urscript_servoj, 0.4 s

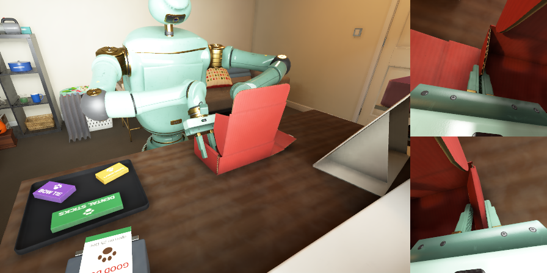R joints 91 22 -85 110 81 -112 122, 564 -43 42, 52 0 -85, 0 -100 0, 26. L joints 102 43 -104 121 64 -88 117, 572 168 21, 61 2 -79, 2 -100 0, 3. Torso joints 171. Base. Camera 1083 -344 404, -78 43 -45, 48 88 0
servoj([1.5884, 0.3770, -1.4872, 1.9154, 1.4069, -1.9504, 2.1288]) # right
rq_move(194) # right
servoj([1.7765, 0.7510, -1.8215, 2.1090, 1.1244, -1.5402, 2.0421]) # left
rq_move(249) # left
set_torso([0.171])
set_base([0.000, 0.000, 0.0000])

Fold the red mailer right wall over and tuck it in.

servoj([1.5693, 0.4054, -1.4818, 1.8825, 1.4393, -1.9099, 2.0548]) # right
rq_move(223) # right
servoj([1.7680, 0.7422, -1.8271, 2.1061, 1.1063, -1.5483, 2.0586]) # left
rq_move(255) # left
set_torso([0.169])
set_base([0.000, 0.000, 0.0015])
